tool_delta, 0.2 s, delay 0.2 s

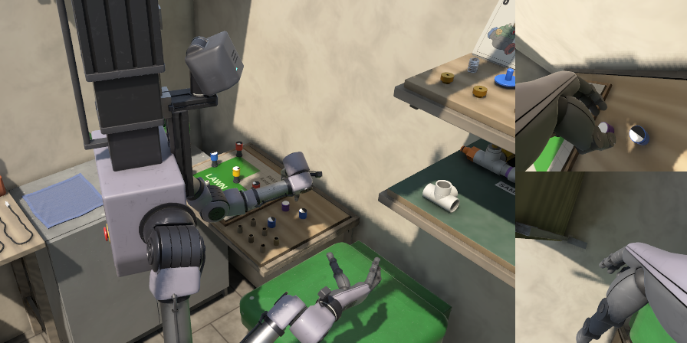R 239 1013 1082, 6 -21 98, 98 19 -2, 96, tips 15 -12 123, 26 105 124, 5 106 125, -16 106 122, -40 102 103. L 142 1273 1713, 0 100 0, 0 0 -100, 39, tips 15 -20 125, 23 -74 126, 5 -74 125, -11 -40 66, -27 -38 59. Base. Camera 1385, 0 57 82, 100 0 0

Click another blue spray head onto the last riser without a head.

R500500500500500500500 L527522514500500504501t500500500i500499500m500500500r500500500l500500500 B500500500
